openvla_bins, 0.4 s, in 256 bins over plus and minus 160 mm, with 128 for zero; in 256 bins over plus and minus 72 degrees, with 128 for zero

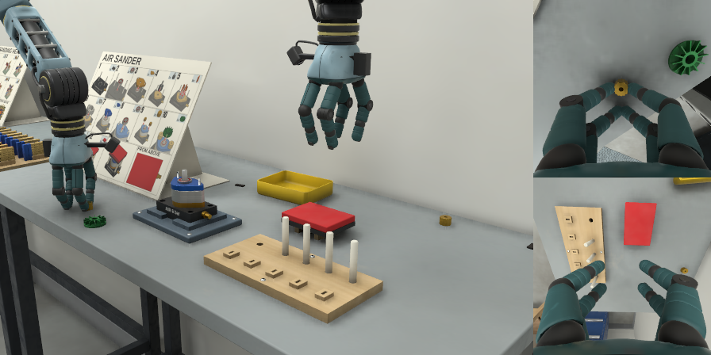R 103 -65 856, 0 96 29, 68 -22 70, 44, tips 18 -30 131, 19 30 131, -19 31 131, -19 -31 131. L -364 47 1089, 1 95 30, 0 30 -95, 14, tips 18 14 130, 19 -16 131, -19 -6 130, -19 5 130. Base. Camera 1258, -1 -96 -29

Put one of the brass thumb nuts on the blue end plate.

128 128 128 128 128 128 101 128 128 128 128 128 128 128 128 128 128 128 128 132 90 115 128 127 128 1 128 128 128 128 128 128 128 128 128 128 128 128 128 128 128
